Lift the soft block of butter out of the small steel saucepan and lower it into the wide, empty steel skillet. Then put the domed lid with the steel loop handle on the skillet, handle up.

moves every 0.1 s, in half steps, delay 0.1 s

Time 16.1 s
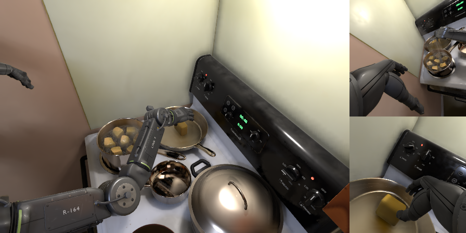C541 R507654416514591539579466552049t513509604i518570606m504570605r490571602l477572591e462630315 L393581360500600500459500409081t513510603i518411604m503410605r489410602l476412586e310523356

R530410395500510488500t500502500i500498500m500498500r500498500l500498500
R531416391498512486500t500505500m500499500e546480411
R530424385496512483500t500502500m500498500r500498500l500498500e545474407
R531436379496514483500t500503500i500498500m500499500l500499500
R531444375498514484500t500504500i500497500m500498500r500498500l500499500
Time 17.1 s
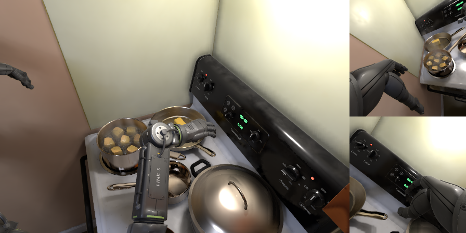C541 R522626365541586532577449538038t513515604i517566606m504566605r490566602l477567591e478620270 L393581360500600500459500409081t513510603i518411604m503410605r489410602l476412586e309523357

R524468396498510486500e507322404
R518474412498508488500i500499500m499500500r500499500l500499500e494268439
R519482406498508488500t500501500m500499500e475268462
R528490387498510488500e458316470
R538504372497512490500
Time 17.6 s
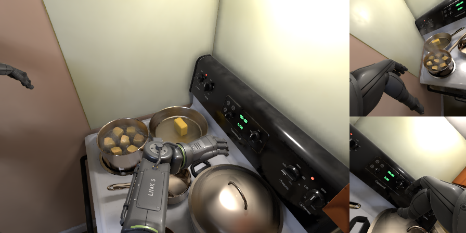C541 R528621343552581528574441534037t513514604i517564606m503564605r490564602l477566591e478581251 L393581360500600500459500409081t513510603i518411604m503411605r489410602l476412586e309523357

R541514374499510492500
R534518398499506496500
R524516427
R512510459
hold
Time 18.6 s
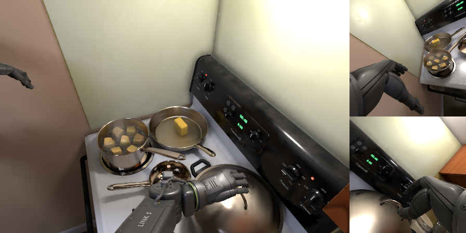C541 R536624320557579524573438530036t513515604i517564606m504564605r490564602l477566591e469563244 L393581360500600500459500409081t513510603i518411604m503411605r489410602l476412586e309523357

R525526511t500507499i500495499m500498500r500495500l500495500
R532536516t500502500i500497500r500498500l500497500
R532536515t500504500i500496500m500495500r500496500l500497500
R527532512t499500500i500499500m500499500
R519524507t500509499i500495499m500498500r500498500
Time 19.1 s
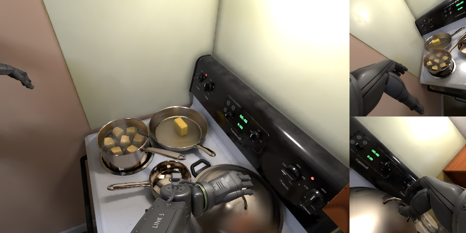C541 R542630322557579524573438531028t513519604i517559605m504560605r490559602l476561591e473570245 L393581360500600500459500409081t513510603i518411604m503410605r489410602l476412586e309523357

R510514503t500500501i500499500m499500500
Rt501507498i500495499m500497499
Rt500498500i500501500m500498500
Rt500501500i500499500m500498500r500497500l501497500
Rt499501501i500497501m500496501r500495500l501494500
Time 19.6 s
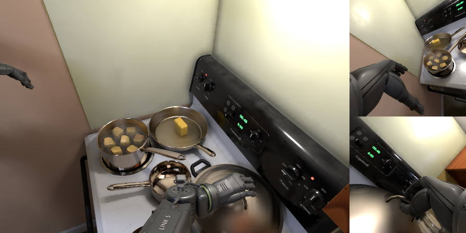C541 R544633323557579524573438531021t513523604i517556605m503558605r490558602l476560591e475575246 L393581360500600500459500409081t513510603i518411604m503411605r489410602l476412586e309523357

Rm500496500r500495500l500495500
Rt500503500i500495500m500495500r500495500l500495500
Rt500504500i500494500m500495500r500495500l500495500
Rt500504500i500494500m500495500r500495500l500495500
Rt500504500i500494500m500495500r500495500l500495500
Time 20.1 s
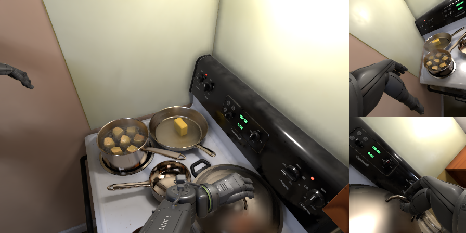C541 R544633323557579524573438530010t513527604i517549606m503551605r490550602l477552592e475575246 L393581360500600500459500409081t513510603i518411604m503411605r489410602l476412586e309523357

Rt500504500i500494500m500495500r500495500l500495500
Rt500504500i500495499m500495500r500495500l500495500
Rt500504500m500495500r500496500l500496500
Rt500504500m500496500
Rt500503499i500498499m500499499r500496500l500497500
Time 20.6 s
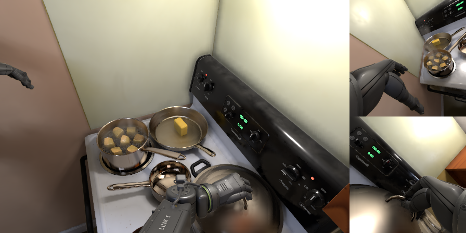C541 R544633323557579524573438531000t513532605i517542605m503544606r490543602l476544592e475575246 L393581360500600500459500409081t513510603i518411604m503411605r489410602l476412586e309523357

Rt501512495i500494498m500498498r500495500l500496500
Rt502520490i499489495m500496497r501496498
Rt503522490i499488495r501495497
hold
Rt503519491i498488495m501497499r500497499
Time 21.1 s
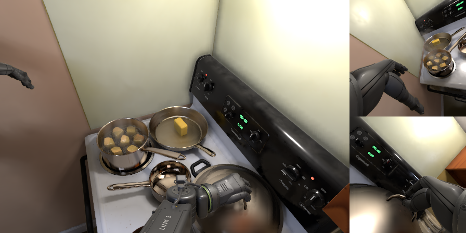C541 R544634323557579524573438531000t513535603i519541605m503540603r490540602l476540592e475575246 L393581360500600500459500409081t513510603i518411604m503411605r489410602l476412586e309523357

Ri496487494r500499499
Rt502521491i495486494m501496499r501498499
R494492499500498500500
hold
R494492499
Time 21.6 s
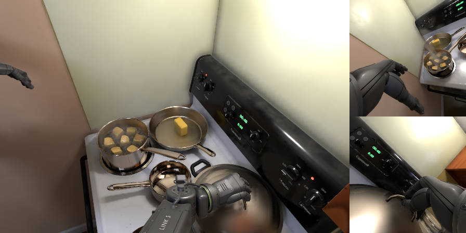C541 R544633323557579525572438531000t513535604i519541605m504539604r490540602l476540592e475575246 L393581360500600500459500409081t513510603i518411604m503410605r489410602l476412586e309523357

hold
Rt503522489i497485493r500499499
hold
hold
R495482495
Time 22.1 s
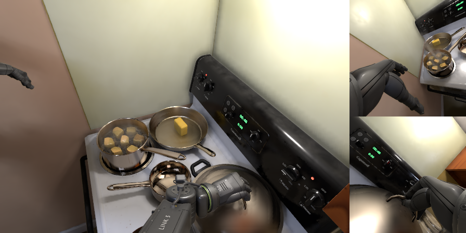C541 R544633323556579525572438531000t512535604i517542605m504539604r490540602l476540592e475574246 L393581360500600500459500409081t513510603i518411604m503411605r489410602l476412586e309523357

R493468495
R487456492
R481450491e484458498
R477454491498500500500
R479462491
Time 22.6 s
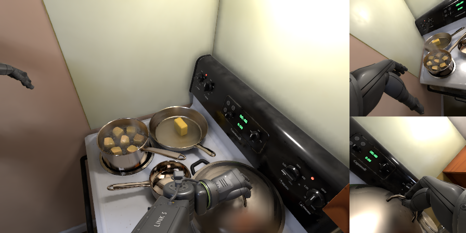C541 R542626322557579525572438531000t512535604i516542605m504539604r490540601l476540592e473569245 L393581360500600500459500409081t513510603i518411604m503411605r489410602l476412586e309523357

R485476494
hold
R494494497t504522490r500499500
hold
hold
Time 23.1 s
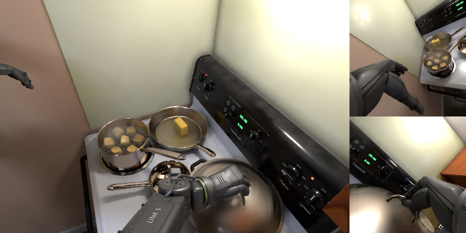C541 R540623322556579524572439532000t512535604i516542605m504539604r490540602l476540592e470564245 L393581360500600500459500409081t513510603i518411604m503410605r489410602l476412586e309523357

hold
hold
hold
hold
R498498500
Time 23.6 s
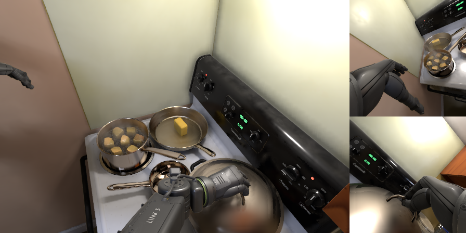C541 R540623322556579524572439532000t512534604i516542605m504539604r490540602l476540592e470564245 L393581360500600500459500409081t513510603i518411604m503410605r489410602l476412586e309523357

hold
hold
Rt503522490i499484492
R494494497
hold
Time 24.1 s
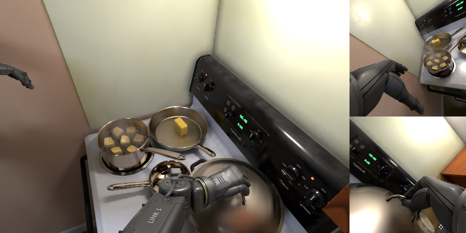C541 R541623322556579524572439532000t512535604i518541605m504539604r490540602l476540592e471565245 L393581360500600500459500409081t513510603i518411604m503411605r489410602l476412586e309523357

R488490500500500498500
R477482505503500496500
R461472517503500494500
R445464533503498494500
R436464556503494492500e509504511
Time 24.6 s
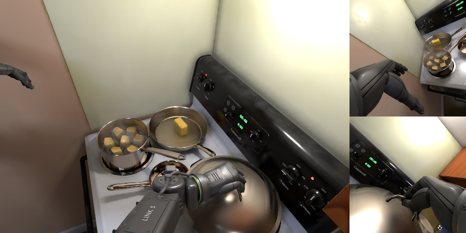C541 R537621323558577525571437531000t512535604i519540605m504539604r490541602l476540592e470564244 L393581360500600500459500409081t513510603i518411604m503410605r489410602l476412586e309523357

R432470582503490492500e522526519
R435480604503486494500e536558531
R442488617501482496500
R448494618500482498500
R457494605502484498500e533726539
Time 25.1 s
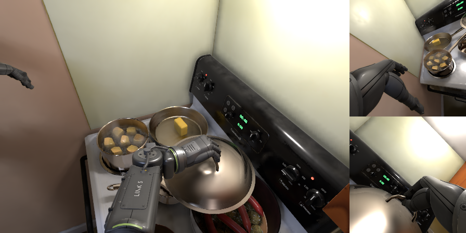C541 R524616344559575531565434536000t512535604i519540605m504539604r490541602l476540592e475572249 L393581360500600500459500409081t513510603i518411604m503411605r489410602l476412586e309523357

R463496594502486498500e512742558
R460494600502486498500e496708590
R452494617500482500500e490648620
R444492628497482506500e488598634
R444494630493482509500t504521490e486562635
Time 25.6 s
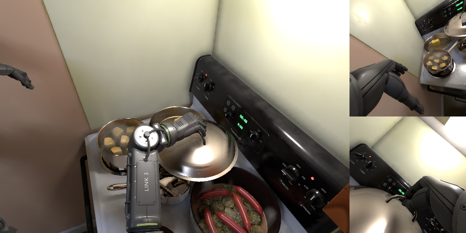C541 R516616367555575537562434543000t512535604i519540605m504539604r490541602l476540592e479615264 L393581360500600500459500409081t513510603i518411604m503411605r489410602l476412586e309523357

R446494628492482513500e484536635
R449496624490482517500e480518632
R449494622490482517500e474504630
R449496622489482519500e469492627
R449502624489484519500e463484622
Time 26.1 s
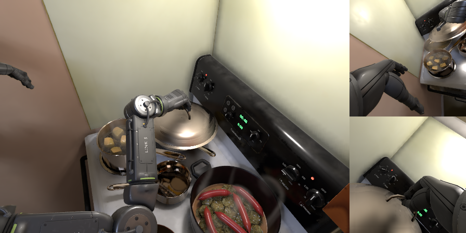C541 R505616395541583537562445555000t513535604i519540605m504539604r490541602l476540592e475624293 L393581360500600500459500409081t513510603i518411604m503410605r489410602l476412586e309523356

R453514621490484517500
R464534602492486513500
R475552577494490511500
R490560545
R501560520499498504500t504520491i497484492r501497499
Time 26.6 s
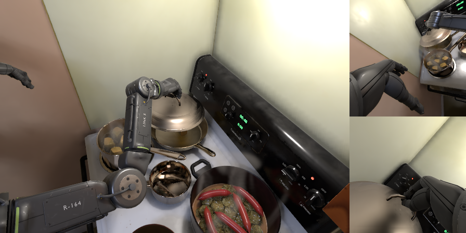C541 R497623418528590535561456565000t513535604i519540605m504539604r489541602l476540592e467621315 L393581361500600500459500409081t513510603i518411604m503411605r489410602l476412586e309523356

R511552506
R516542502
R520532505
R521528507
R523524509
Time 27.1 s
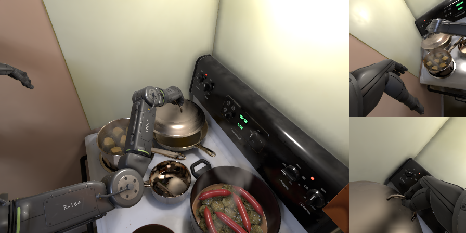C541 R500634421526590535562457566000t513535604i518541605m504538604r490540602l476540592e464624317 L393581360500600500459500409081t513510603i518411604m503411605r489410602l476412586e310523356

R523524509500500498500
R515524506505500493500
R508526501508500489500
R500528498510502485500
R495528495512502484500
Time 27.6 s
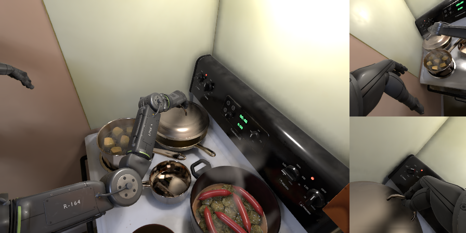C541 R505640423530588537560452564000t513535604i518541605m504538604r490540602l476540592e463625318 L393581360500600500459500409081t513510603i518411604m503410605r489410602l476412586e309523356

R491524495512500484500
R491522495512500485500
R492512497508500489500
R494504497
hold
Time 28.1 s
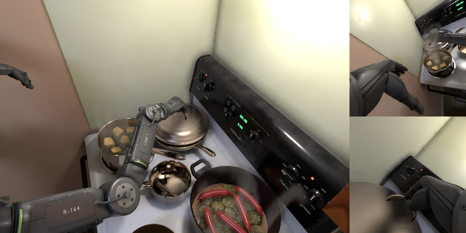C541 R504645423539581543555442560000t513535604i518541605m504538604r490540602l476540592e461631315 L393581360500600500459500409081t513510603i518411604m503411605r489410602l476412586e309523356

hold
hold
R494500497498500500500
R491506495496500501500i498483491r500499499
R491510495
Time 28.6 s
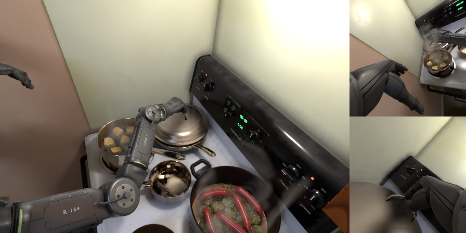C541 R504646422539581543554442560000t513535604i518541605m504538604r490540602l476540592e461632315 L393581360500600500459500409081t513510603i518411604m503411605r489410602l476412586e310523356

R493512495496500501500
R494514497
R494512497
R494508497
hold
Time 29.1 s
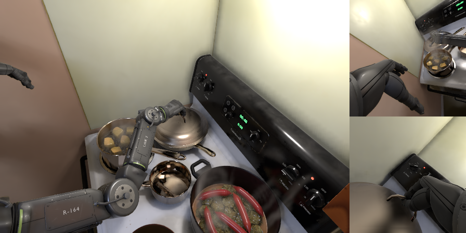C541 R503649422539583541555444562000t513535604i517540605m504538604r490540602l476540592e460633315 L393581360500600500459500409081t513510603i518411604m503410605r489410602l476412586e310523356

hold
Ri498483491
hold
Rr500499500
R498500500t502510496i499491496m500499499
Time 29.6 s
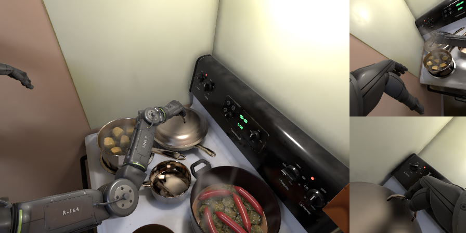C541 R503650422539583541555444562000t513535604i518540605m504538604r490540602l476540592e460633315 L393581360500600500459500409081t513510603i518411604m503411605r489410602l476412586e310523356

Rt499500500i499500500m500499500r500500499
Rt500499500i499501500m500501500r500501500l500501500
Rt500499500i499501500m500502500r500502500l500502500
Rt500498500i500502500m500503500r500503500l500503500
Rt500497500m500503500r500503500l500504500
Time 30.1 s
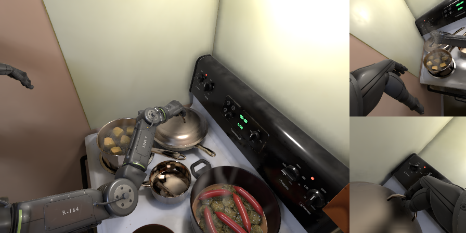C541 R503650422539583541555444562000t513533604i518543605m504540604r490541602l476541592e460633315 L393581360500600500459500409081t513510603i518411604m503411605r489410602l476412586e310523356

R496496497t500491500i500511500m500509501r500512501l500510500
Rt500490500i500513500m500513501r500510500l500513500
Rt500493500m499513501
Rr500506500l500508500
hold
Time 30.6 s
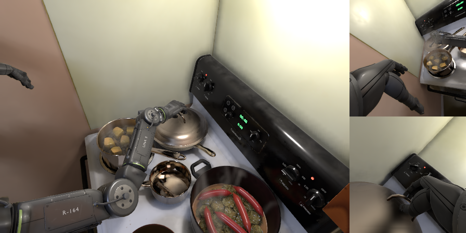C541 R503650422539583541555444562019t513523604i518556605m504554605r490553602l476555592e460633315 L393581360500600500459500409081t513510603i518411604m503410605r489410602l476412586e310523356

hold
hold
Rl501500500
hold
hold
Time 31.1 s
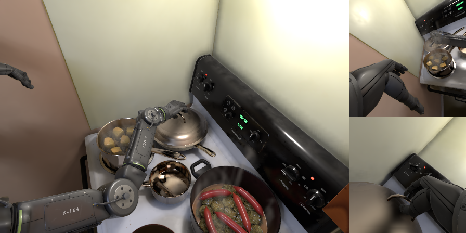C541 R503650422539583541555444562021t513522604i518556605m503556605r490557602l477559592e460633315 L393581360500600500459500409081t513510603i518411604m503411605r489410602l476412586e310523356

R493488493
R489476488t500498500i500502500m500502500r500502500l500502500e512494489
R484462482
R479450477t500497500i500503500m500503500r500503500l500503500
R474434472t500496500i500504500m500504500r500504500l500504500
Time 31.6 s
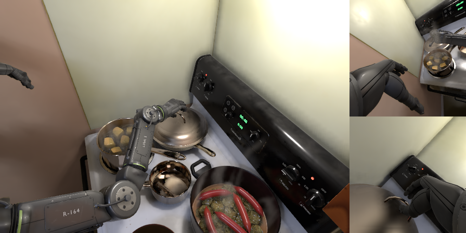C541 R501646420539582541555443562025t513521604i518558605m503558605r490558602l477560592e462632313 L393581360500600500459500409081t513510603i518411604m503410605r489410602l476412586e310523356

R470418468i500503500l500503500
R468408467t500495500i500505500m500505500r500505500l500505500
R470410470t500497500i500502500m500502500r500502500l500502500
R477426477t500496500i500503500m500503500r500504500l500504500
R484446484l500502500
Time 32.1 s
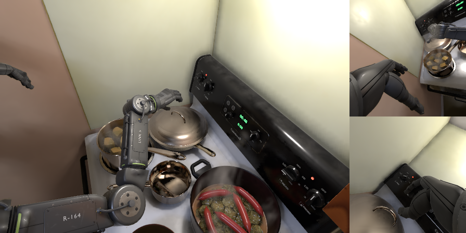C541 R496629414539582541555443561035t513515604i518564605m503564605r490564602l477566592e466630309 L393581360500600500459500409081t513510603i518411604m503410605r489410602l476412586e310523356

R489468490e508486499
hold
hold
hold
hold
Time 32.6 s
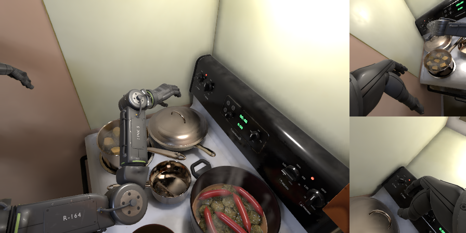C541 R494624412539583541555444562039t512513604i518565605m503565605r490566602l477567592e467627309 L393581360500600500459500409081t513510603i518411604m503411605r489410602l476412586e310523356

hold
hold
R498498500
hold
hold
